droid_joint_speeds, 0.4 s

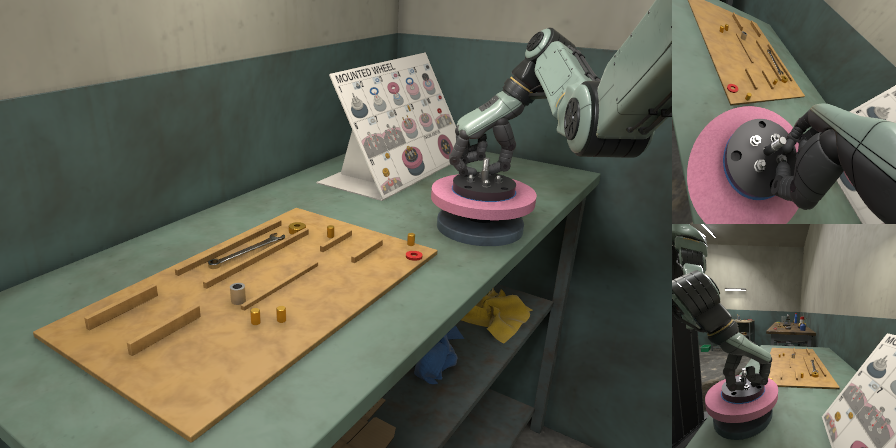R joints 39 44 59 34 -102 -84, 639 -312 100, -4 -5 -100, 61 79 -7, 8, tips 20 36 129, 24 73 131, 8 53 81, -13 50 72. Torso joints 693. Base. Camera -116 556 493, 75 -52 -41, -57 -82 0

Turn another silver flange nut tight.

[-0.01, 0.08, -0.16, -0.01, -0.06, -0.25, 0.96, 0.001, 0.005, 0.000, -0.003, -0.001, -0.002, 0.000, -0.001, 0.009, 0.000, -0.002, 0.007, 0.000, 0.000, 0.000, 0.000]
